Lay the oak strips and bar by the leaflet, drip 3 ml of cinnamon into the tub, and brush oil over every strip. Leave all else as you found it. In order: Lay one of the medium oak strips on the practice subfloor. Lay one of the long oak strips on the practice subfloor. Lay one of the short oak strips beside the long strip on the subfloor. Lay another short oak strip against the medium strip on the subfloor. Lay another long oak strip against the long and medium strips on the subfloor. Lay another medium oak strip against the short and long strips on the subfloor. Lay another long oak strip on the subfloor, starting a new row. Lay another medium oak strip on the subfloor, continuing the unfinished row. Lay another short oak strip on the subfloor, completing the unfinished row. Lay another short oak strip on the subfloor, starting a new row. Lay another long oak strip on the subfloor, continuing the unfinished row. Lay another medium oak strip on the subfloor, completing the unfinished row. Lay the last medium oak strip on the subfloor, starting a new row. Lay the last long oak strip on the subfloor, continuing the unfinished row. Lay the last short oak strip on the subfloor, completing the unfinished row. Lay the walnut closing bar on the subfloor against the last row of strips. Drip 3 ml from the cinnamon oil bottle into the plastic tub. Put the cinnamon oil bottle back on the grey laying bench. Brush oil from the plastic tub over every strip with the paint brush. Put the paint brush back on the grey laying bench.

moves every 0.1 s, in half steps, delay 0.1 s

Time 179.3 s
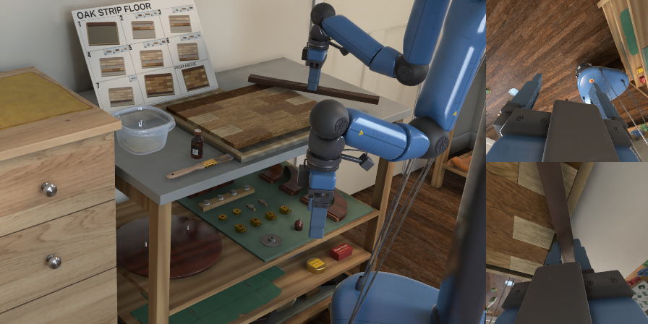C527 R565698765498600501522500598027e629661722 L550692554500600500505500600094e612659598

R474492403498460502500
R474494403500460502500
R474494403500460502500
R474494403498460502500
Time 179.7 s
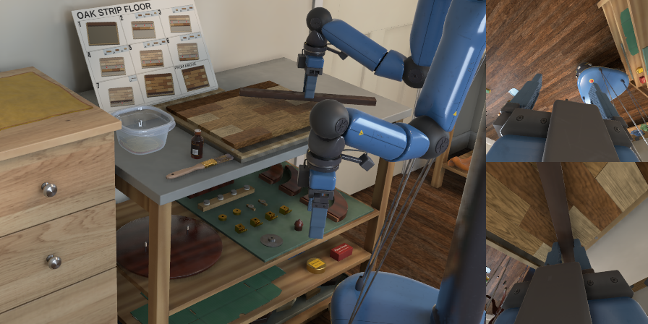C527 R560696743497600500491500600027e633661718 L550692554500600500505500600094e612659598

R477494401498462502500
R475494401498462502500
R474496403498460500500
R474496403500460500500
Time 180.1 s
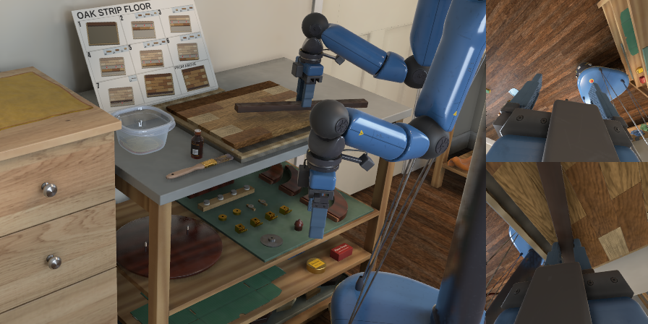C527 R554695722497600499462500592027e633661718 L550692554500600500505500600094e612659598

R472496403500460502500
R475498409498462502500
R482502433498472502500
R488508458498482502500
